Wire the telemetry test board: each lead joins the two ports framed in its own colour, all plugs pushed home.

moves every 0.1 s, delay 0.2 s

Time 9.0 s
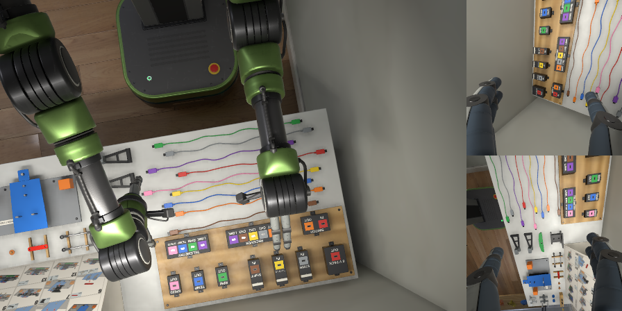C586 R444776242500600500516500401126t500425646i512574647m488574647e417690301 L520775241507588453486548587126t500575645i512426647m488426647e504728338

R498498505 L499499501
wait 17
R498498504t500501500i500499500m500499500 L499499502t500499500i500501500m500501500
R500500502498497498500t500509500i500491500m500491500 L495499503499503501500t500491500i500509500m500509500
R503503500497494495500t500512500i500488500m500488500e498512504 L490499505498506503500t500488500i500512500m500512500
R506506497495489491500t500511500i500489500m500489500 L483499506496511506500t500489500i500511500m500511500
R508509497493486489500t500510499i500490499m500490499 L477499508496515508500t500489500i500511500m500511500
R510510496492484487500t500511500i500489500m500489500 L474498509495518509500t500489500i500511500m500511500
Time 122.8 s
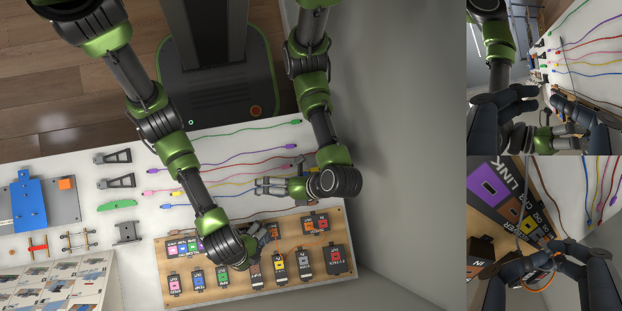C586 R518833224556578528517456588000t500497625i512512633m488499625e449792300 L511809255407538497538591483014t500516629i512485630m488485630e540801340

R497504500499494495500
R500504501
R502505501
R503505501500499499500
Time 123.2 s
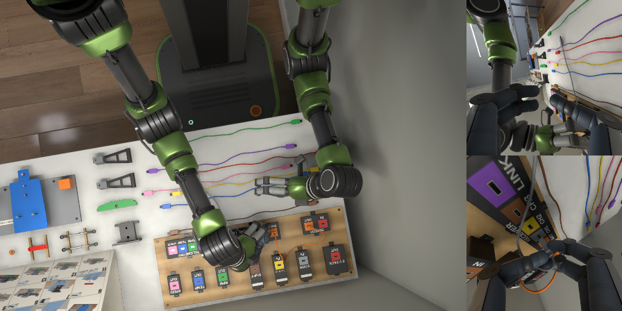C586 R517834223557576530511457590000t500497625i512512633m488499625e448792299 L511809256407538497538591483014t500516629i512485630m488485630e540801340

hold
R501502501
hold
hold
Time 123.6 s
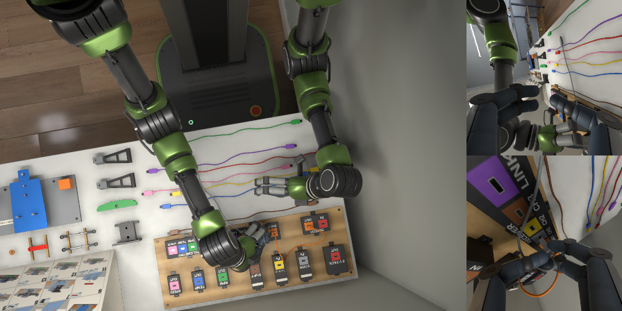C586 R518835223558575531508457590000t500497625i512513633m488499625e448792299 L510809256408538497538591483014t500516629i512485630m488485630e540801340

R500504501500499500500
R500506502500498500500
R500510502500496500500
R501513502500495500500
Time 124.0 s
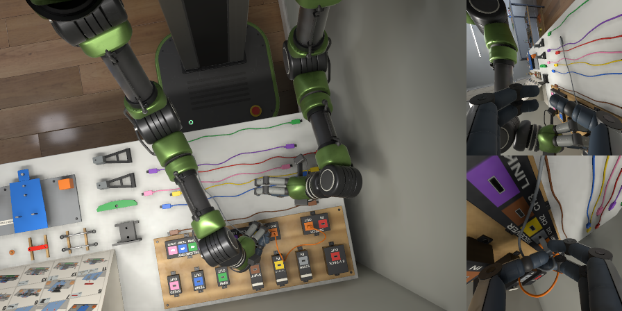C586 R518836223558575531508457590000t500497625i512513633m488499625e448792299 L510809256408538497538591483014t500516629i512485630m488485630e540801340

R501515502
R501514502
R500512503
Rt500516486
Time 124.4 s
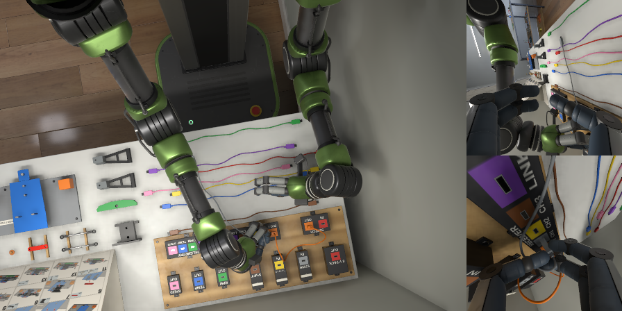C586 R519837223557575534504457590000t500499624i512514633m488498625e449791297 L510809256408538497538591483014t500516629i512485630m488485630e540801340

hold
hold
hold
R499510504t500515488i500473483m500490495
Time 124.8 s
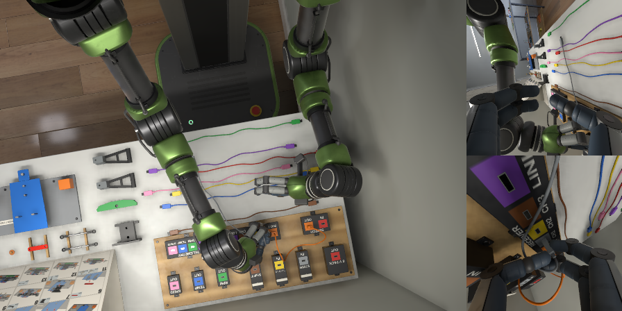C586 R519838223557575533504457590000t500500623i512515633m488498624e449791297 L510809256408538497538591482014t500516629i512485630m488485630e540801340

R499508503t500509493i500477486m500496498
R499506503501501500500t500496502i500489493m500507503
R499505503501502500500t500486506i500498497m500515505
R500504502t500484507i500499497m500515505
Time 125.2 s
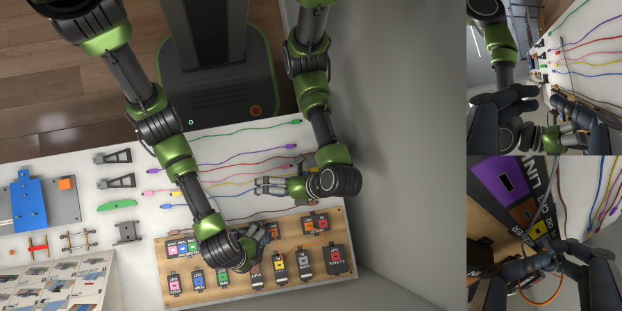C586 R519838223556576533504457590000t500500623i512515633m488498625e449791297 L510809256408538497538591482014t500516629i512485630m488485630e540801340

R499503501t500484507
Rt500486505m500508503
R498502500t500489504
R498501500t500491503m500501501
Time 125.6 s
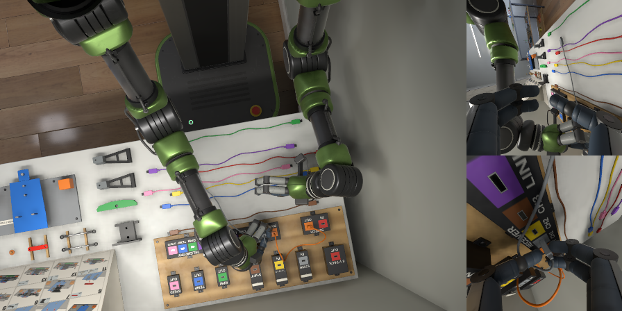C586 R519838224557576531505459591009t500487629i512514630m488512630e449792299 L511809256407538497538591482014t500516629i512485630m488485630e540801340

R497496502
R495491504
R492480506t500497501i500500501
R490470507t500500499
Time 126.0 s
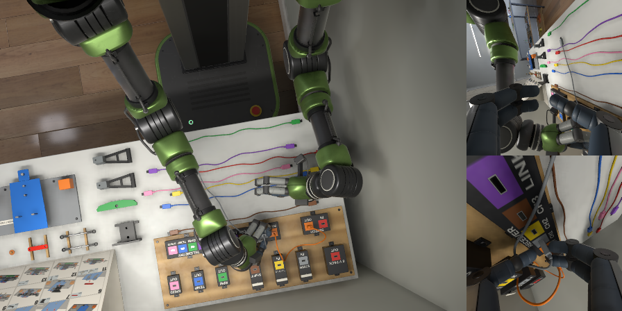C586 R518837224557576532506458591018t500480631i512514630m488514631e448792299 L511809255407538497538591483014t500516629i512485630m488485630e540801340

R488463508t500504499
R488463508t500506498
R491473505t500506499
Rt500504499
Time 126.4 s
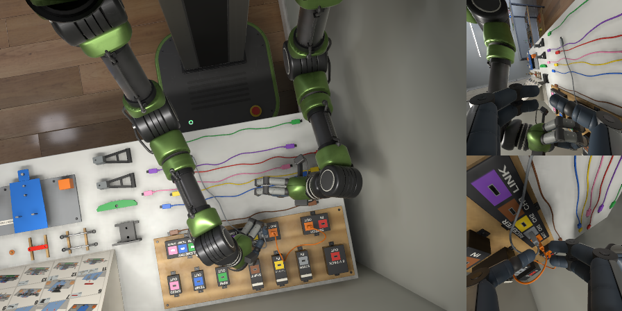C586 R515828226557575532506457590017t500480631i512514631m488514631e447793300 L510809255408538497538591483014t500516629i512485630m488485630e540801340

R498495501
hold
hold
hold
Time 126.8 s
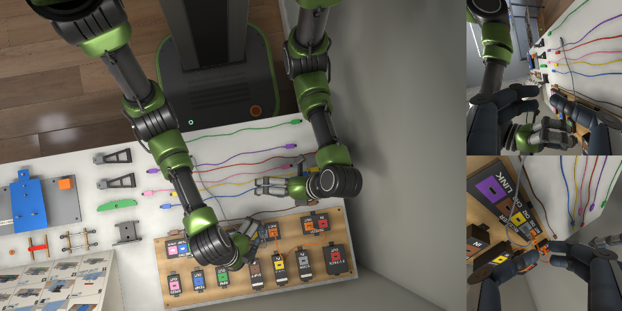C586 R514823227557575533505457590013t500485630i512514631m488514631e446793300 L511809255408538497538591483014t500516629i512485630m488485630e540801340

R500497501 L500497501
R500490501e501490499 L500491501e500491499
R500481501e500481499 L500481501e500482498
R499474501e500474499 L499474501e500474498
R499472501e500472499 L499472502e500473498
R499475501e500473499 L499475502e500473499
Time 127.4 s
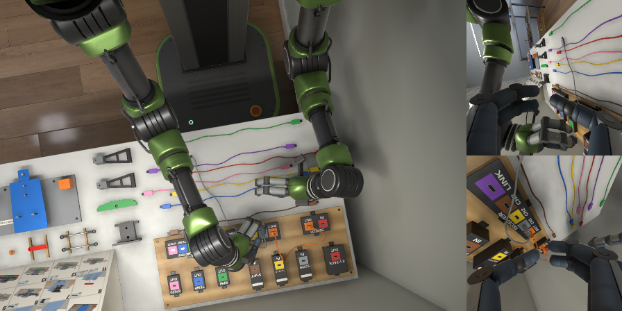C586 R514820227557575533505457590012t500485630i512514631m488514631e446791300 L511806255407538497538591483014t500516629i512485630m488485630e540799340

R499483501e500480499 L500483501e500480499
hold
hold
hold
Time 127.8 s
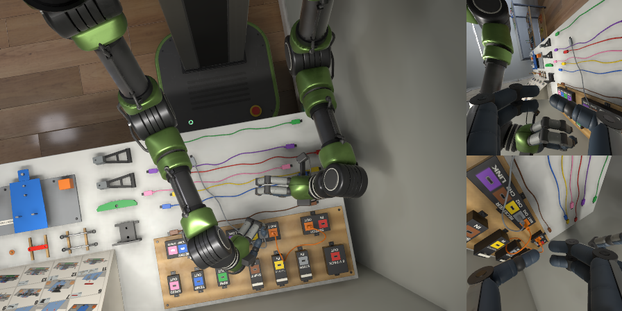C586 R514811227557575533505457590012t500485630i512514631m488514631e446782300 L511798256408538497538591482014t500516629i512485630m488485630e540790340

hold
R494500508500503503500t500496500i500504500m500504500 L500508495502499501500
R486503516499506506500 L501519488504499503500
R476508528499511510500t500496500 L503535477506498506500
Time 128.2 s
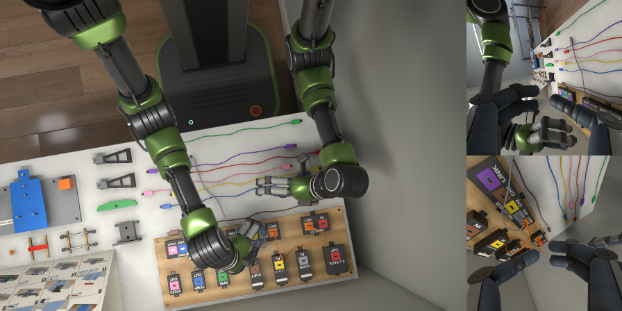C586 R513811227557575533505457590012t500485630i512514631m488514631e446781300 L511797255408538497538591483014t500516629i512485630m488485630e540789340

R469511536499514513500 L505545470507498508500
R464513542499516515500 L506548468508497509500
R463513543498517516500 L506543472507498508500
R462513544498517516500 L504529481505498505500
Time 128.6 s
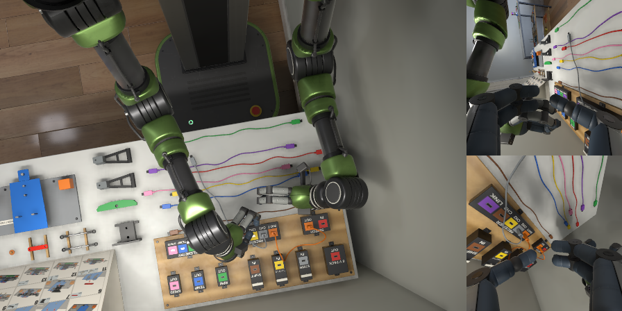C586 R507813234553581526519459589020t500481630i512518631m488518631e443785309 L512807249405532498532594489014t500516629i512485630m488485630e541788335

R462513544498517516500 L501515490
R462513544499517516500 L500505497
R462513544499517516500
R462514544499517516500
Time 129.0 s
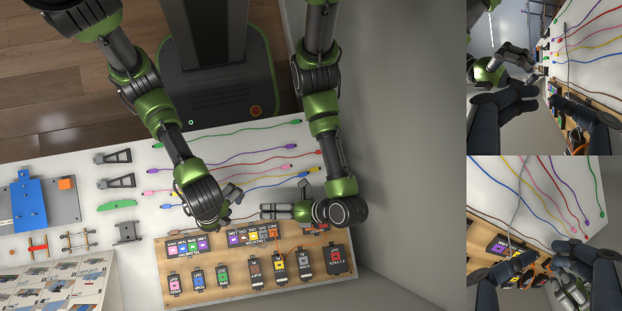C586 R494818248541590515543467584021t500480630i512518631m488518631e436790325 L513819241403525499525597496014t500516629i512485630m488485630e544786327

R462515543499517516500
R463516542499517516500
R465519540499517517500
R470527535499516517500
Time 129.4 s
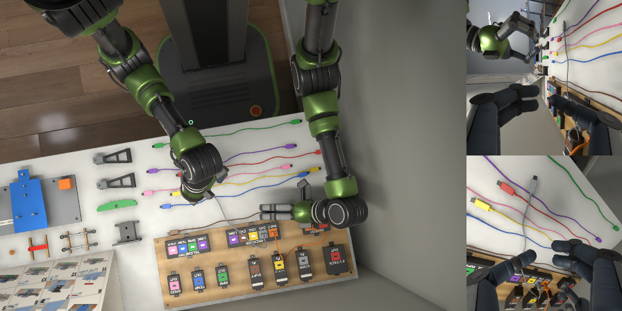C586 R480823262526596506565478573021t500480630i512518631m488518631e428791338 L513819241403525498525597496014t500516629i512485630m488485630e544786327

R475534529499516516500
R483532520499513512500
R489524513499509508500
R494513507
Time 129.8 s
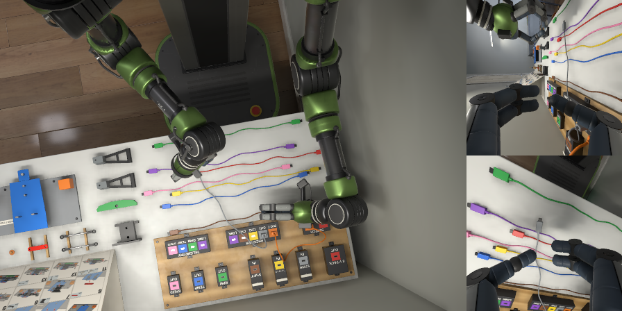C586 R469832274508600501580493559021t500480630i512518631m488518631e421791346 L513819241403525498525597496014t500516629i512485630m488485630e544786327

R497506504500502502500
hold
hold
hold
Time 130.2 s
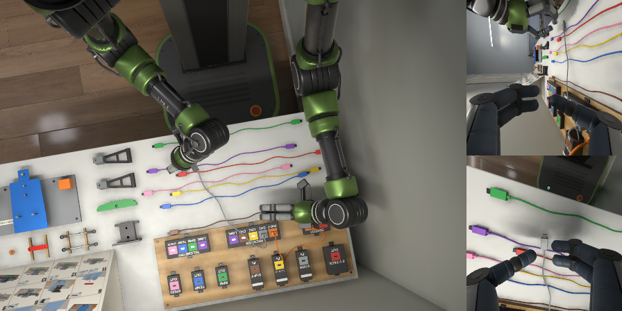C586 R466838277500600500585500552021t500480630i512518631m488518631e419790347 L513819241403525498525597496014t500516629i512485630m488485630e544786327

R500499499
R500499498
R500500498
R500500499
hold
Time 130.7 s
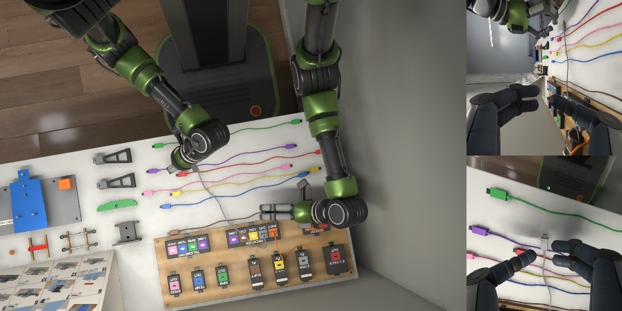C586 R466838277500600500585500552021t500480630i512518631m488518631e420791346 L513819241403525498525597496014t500516629i512485630m488485630e544786327

hold
hold
R500508501
R500517501
R500522501
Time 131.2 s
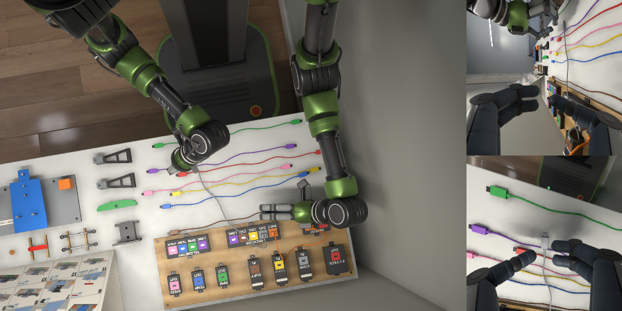C586 R466838276500600500585500552021t500480630i512518631m488518631e420791346 L513819241403525498525597496014t500516629i512485630m488485630e544786327

R500521501
R500518501
R500514501
R500508501
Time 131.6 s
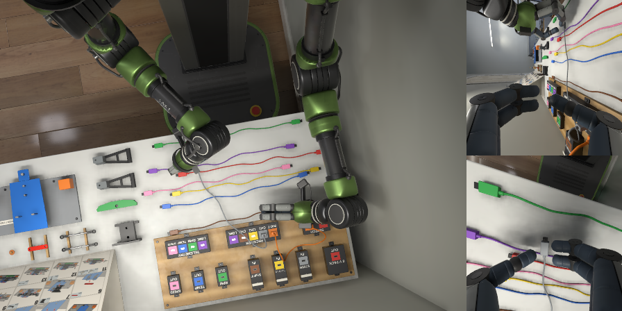C586 R466844276500600500585500552021t500480630i512518631m488518631e420791346 L513819241403525498525597496014t500516629i512485630m488485630e544786327

hold
R500502501
Rt500504501i500495500m500495500
hold
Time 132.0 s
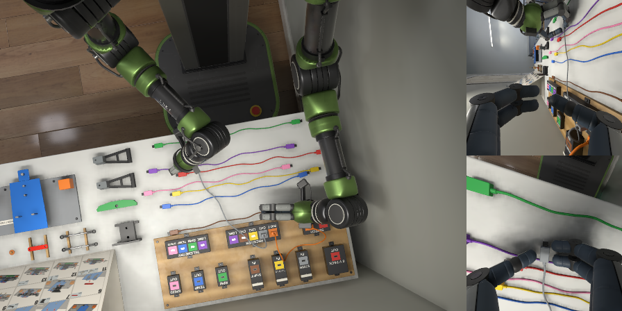C586 R466848276500600500585500552020t500481629i512518631m488518631e420790346 L513819241403525498525597496014t500516629i512485630m488485630e544786327

Rt500504501i500494500m500495500
Rt500504501i500494500m500495500
Rt500504501i500494500m500495500
Rt500499500i500500499m500495499
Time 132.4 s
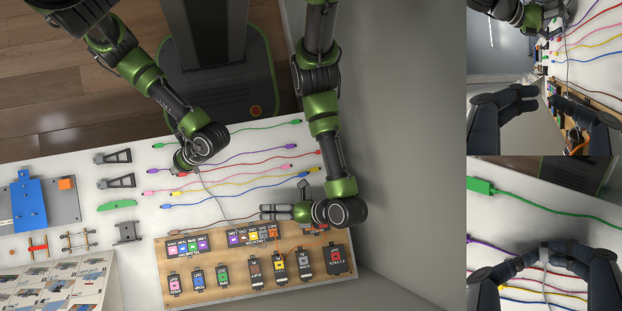C586 R466848276500600499585500552012t500485629i512514631m488514631e420791346 L513819241403525498525597496014t500516629i512485630m488485630e544786327

Rt500501499i500498498m500499498
Rt500503498i500497497m500498498
Rt500505498i500495498m500497498
hold
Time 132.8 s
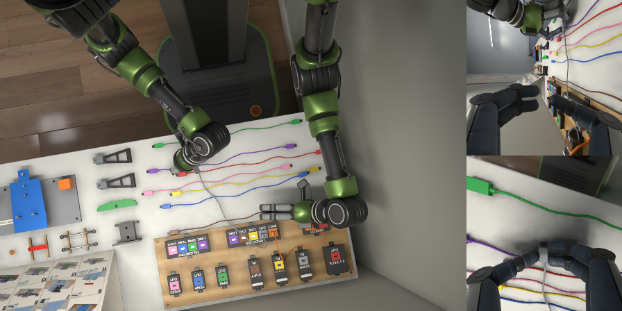C586 R466848276500600500585500552010t500485629i512512631m488511631e420791346 L513819241403525498525597496014t500516629i512485630m488485630e544786327

hold
R500499501
R500496501m500497498
R500488501
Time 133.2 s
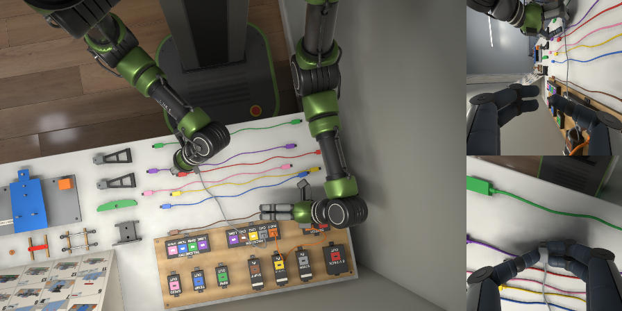C586 R466848276500600500585500552009t500486628i512512631m488511630e420791346 L513819241403525498525597496014t500516629i512485630m488485630e544786327

R500479500499499500500
R502470496495497499500
R503465492491494498500
R505462487486491496500
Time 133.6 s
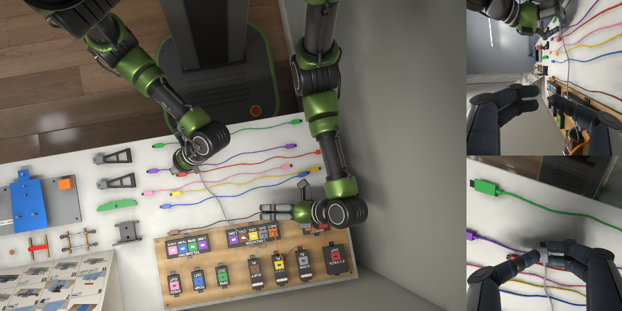C586 R466844276500600499585500553009t500486629i512512631m488511630e420791346 L513819241403525498525597496014t500516629i512485630m488485630e544786327

R507462484483489495500
R508465480481488494500
R509469477481488494500
R511475472480488494500
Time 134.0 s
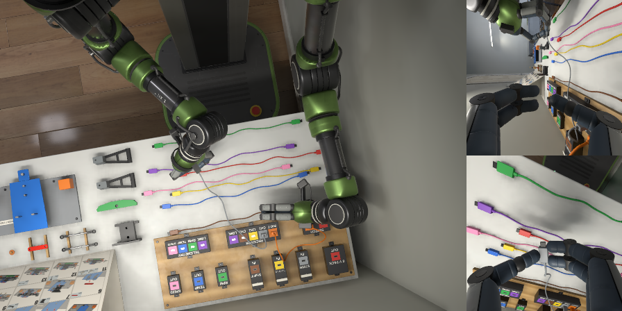C586 R469831271506599484579505561009t500486629i512512631m488511630e417790348 L513819241403525498525597496014t500516629i512485630m488485630e544786327

R512481469480488495500 L498499501
R513486465480488495500 L490497500
R514488464480488494500 L478494500
R514489463480488494500 L462489499
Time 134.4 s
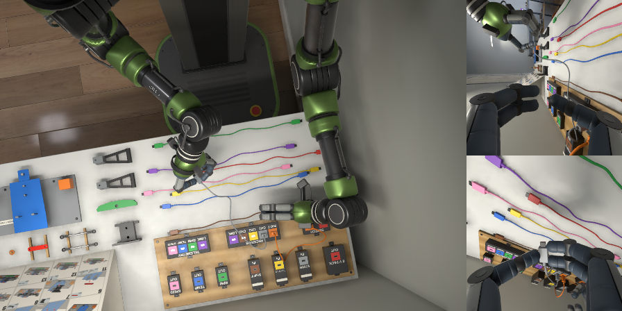C586 R473823261516592464571515569009t500486629i512512631m488511630e414789351 L513819241403525498525597496014t500516629i512485630m488485630e544786327

R514490464481488494500 L451486498
R512490466482489494500 L447485497
R511492471484490495500 L452486498
R507494481 L468490499
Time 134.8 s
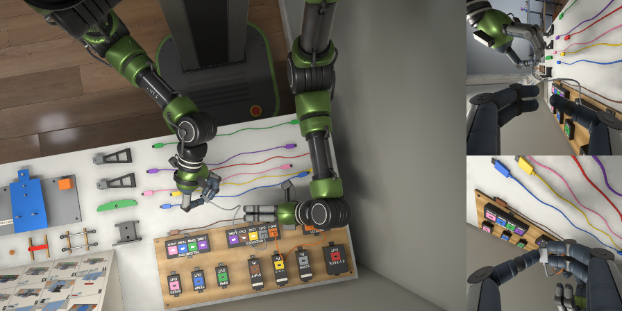C586 R478819248528581448562526574009t500486629i512512631m488511630e415789352 L500815240403526498526597496014t500516629i512485630m488485630e541786328

R504497491494497498500 L484495500
hold
hold
hold
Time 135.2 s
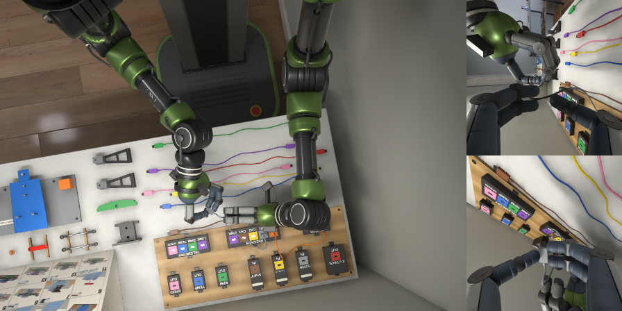C586 R480817241535573441558533575009t500486629i512512631m488511630e416789353 L490813239403526498526597496014t500516629i512485630m488485630e537786327

hold
L492501501501501498500m500499501
L484502501503502495500
L477503500504503494500
L475504500504503494500
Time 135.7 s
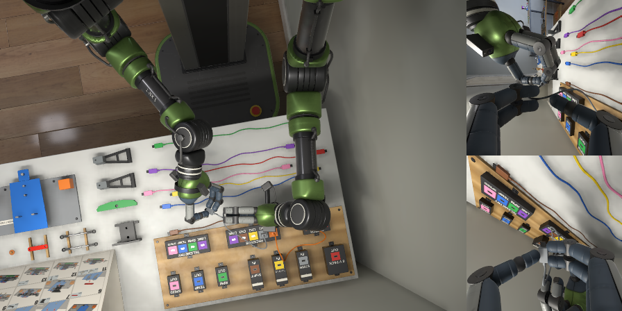C586 R481817241535572441558533575009t500486629i512512631m488511630e416789353 L490813239403526498526597496014t500516629i512485630m488485630e537786327

L478505501503502495500
L482504502
Rt500505497i500495497m500498500 L489502502
hold
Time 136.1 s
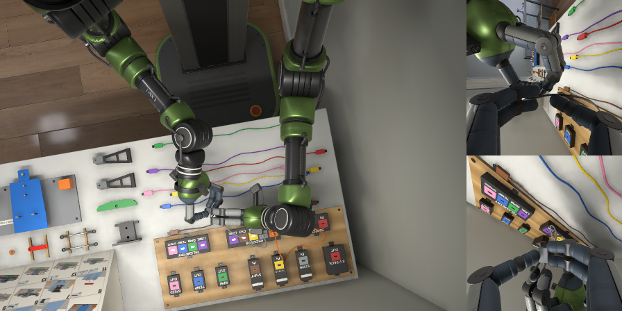C586 R480817241535572441558533575009t500486629i512512631m488511630e416789353 L482814239405532503532595500014t500516629i512485630m488485631e535785324

Rt500505498m500496499
Lt500496501i500504501m500504500
Li500505500m500505499
Lt500495500m500505499
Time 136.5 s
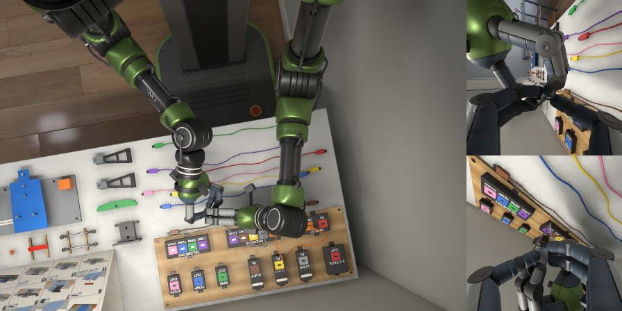C586 R481817241535572441558533575009t500486628i512512631m488512631e416789353 L479815239406533503533594500014t500516629i512485630m488485631e534784323

Lt500495500i500505500m500505500
Lt500500499i500505500m500505500
Li500505500m500505500
Li500505500m500505500
